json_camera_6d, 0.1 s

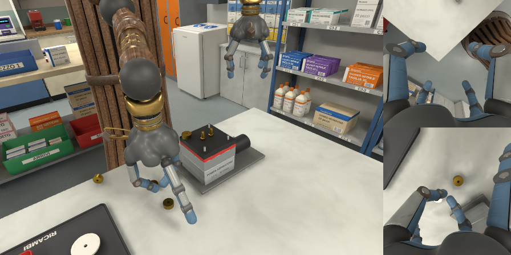R -83 147 594, 6 85 52, 81 -34 48, 3, tips 0 -12 177, 142 0 161, 0 10 175, -142 0 161. L 204 -218 854, 6 85 52, -81 34 -47, 137, tips 0 78 179, 78 0 179, 0 -78 179, -77 0 179. Camera 472, -5 -85 -52
{"right": {"position": [-0.083, 0.147, 0.594], "rotation": [-0.585, -0.396, 0.708, 0.809, -0.345, 0.475], "gripper": 0.003, "thumb": [0.000, -0.012, 0.177], "index": [0.142, 0.000, 0.161], "middle": [0.000, 0.010, 0.175], "ring": [-0.142, 0.000, 0.161]}, "left": {"position": [0.204, -0.218, 0.854], "rotation": [0.580, 0.398, -0.711, -0.813, 0.343, -0.471], "gripper": 0.137, "thumb": [0.000, 0.078, 0.179], "index": [0.078, 0.000, 0.179], "middle": [0.000, -0.078, 0.179], "ring": [-0.077, 0.000, 0.179]}}

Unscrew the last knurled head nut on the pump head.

{"right": {"position": [-0.083, 0.147, 0.594], "rotation": [-0.585, -0.396, 0.708, 0.809, -0.345, 0.475], "gripper": 0.016, "thumb": [0.000, -0.019, 0.179], "index": [0.146, 0.000, 0.157], "middle": [0.000, 0.019, 0.178], "ring": [-0.146, 0.000, 0.158]}, "left": {"position": [0.204, -0.219, 0.854], "rotation": [0.580, 0.399, -0.711, -0.813, 0.343, -0.471], "gripper": 0.136, "thumb": [0.000, 0.079, 0.179], "index": [0.078, 0.000, 0.179], "middle": [0.000, -0.078, 0.179], "ring": [-0.077, 0.000, 0.179]}}
